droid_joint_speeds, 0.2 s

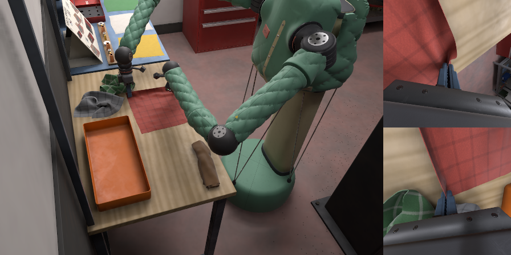R joints 91 41 -113 95 -81 55 -131, 809 -165 872, -1 26 -97, 0 97 26, 2. L joints 68 25 -90 111 82 -68 -136, 569 -142 875, -21 -37 -90, -59 -69 43, 3. Torso joints 733. Base. Camera 966 1176 2011, -25 -65 -72, -95 31 5

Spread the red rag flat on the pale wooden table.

[0.00, 0.00, 0.00, 0.00, 0.00, 0.00, 0.00, 1.00, 0.05, -0.05, -0.08, -0.01, -0.12, -0.09, 0.04, 0.95, 0.000, 0.000, 0.000, 0.00]
